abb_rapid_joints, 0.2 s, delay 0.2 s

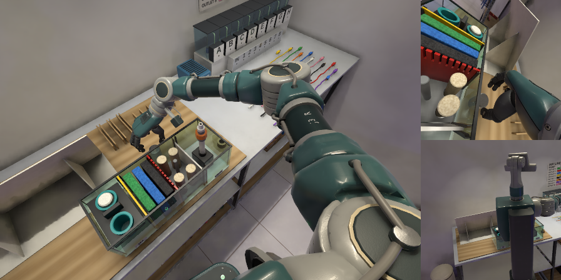R joints 74 33 -97 72 117 -49 -65, 576 -48 111, 0 1 -100, 4 100 1, 52, tips 15 13 124, 24 81 125, 6 80 125, -10 40 66, -21 40 59. Torso joints 779. Base. Head -28 54. Camera 119 -38 710, 51 -27 -82, -47 -88 0
MoveAbsJ [73.7,33.4,-96.8,72.3,116.5,-48.8,-64.8], vmax, fine, tool0;
g_MoveTo 52.5;
Set_thumb [15.3,13.1,124.2];
Set_index [23.8,80.6,125.0];
Set_middle [6.2,80.4,125.1];
Set_ring [-9.8,40.4,65.7];
Set_little [-21.1,39.5,59.2];
Set_torso [779.3];
Set_base [0.0,0.0,0.0];
Set_head [-28.1,54.4];

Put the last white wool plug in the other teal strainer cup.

MoveAbsJ [72.6,33.2,-96.5,71.6,116.4,-48.5,-65.7], vmax, fine, tool0;
g_MoveTo 52.7;
Set_thumb [15.4,12.8,124.2];
Set_index [23.8,80.8,125.0];
Set_middle [6.2,80.5,125.1];
Set_ring [-9.9,40.8,65.0];
Set_little [-20.8,39.5,59.3];
Set_base [-0.1,0.0,0.0];
